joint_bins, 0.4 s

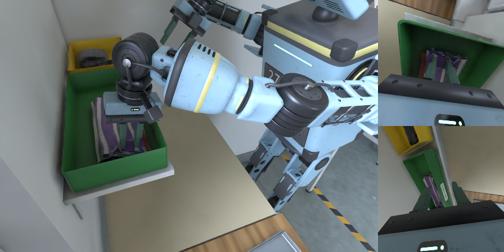R joints 120 36 -72 115 78 -102 -10, 463 -139 1287, 62 0 -79, -78 7 -62, 52. L joints 109 6 -75 40 76 -96 -57, 654 117 1177, 21 0 -98, 98 0 21, 21. Torso joints 502. Base. Camera 669 521 1553, -29 -71 -65, -93 36 1

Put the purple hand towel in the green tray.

135 136 127 148 138 126 145 139 126 135 129 144 129 124 136 50 127 128 128 128
